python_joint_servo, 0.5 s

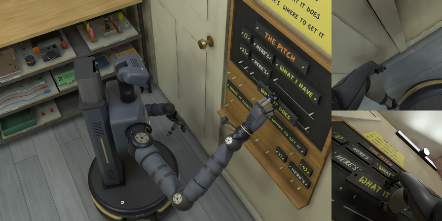R joints 78 69 -41 98 -6 -9 91, 608 -359 1056, 96 30 2, -2 -1 100, 38, tips 15 19 124, 24 72 125, 7 72 125, -10 43 56, -22 42 51. L joints -17 16 -21 132 -5 -100 47, 293 169 332, -32 -13 -94, -86 -36 35, 96, tips 15 12 123, 21 -106 124, 4 -106 125, -13 -107 122, -28 -104 102. Torso joints 272. Base. Camera 72 -1356 2207, 7 67 -73, 98 -17 -6
right.servo_j([1.357, 1.200, -0.721, 1.718, -0.108, -0.154, 1.582])
right.gripper.move(0.038)
right.move_thumb(0.015, 0.019, 0.124)
right.move_index(0.024, 0.072, 0.125)
right.move_middle(0.007, 0.072, 0.125)
right.move_ring(-0.010, 0.043, 0.056)
right.move_little(-0.022, 0.042, 0.051)
left.servo_j([-0.293, 0.273, -0.370, 2.309, -0.086, -1.741, 0.825])
left.gripper.move(0.096)
left.move_thumb(0.015, 0.012, 0.123)
left.move_index(0.021, -0.106, 0.124)
left.move_middle(0.004, -0.106, 0.125)
left.move_ring(-0.013, -0.107, 0.122)
left.move_little(-0.028, -0.104, 0.102)
torso.move(0.272)
base.move(0.000, 0.000, 0.000)

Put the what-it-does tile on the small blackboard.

right.servo_j([1.698, 1.145, -1.022, 1.474, 0.028, -0.037, 1.510])
right.gripper.move(0.023)
right.move_thumb(0.018, 0.050, 0.115)
right.move_index(0.022, 0.056, 0.121)
right.move_middle(0.006, 0.057, 0.120)
right.move_ring(-0.011, 0.042, 0.056)
right.move_little(-0.021, 0.041, 0.052)
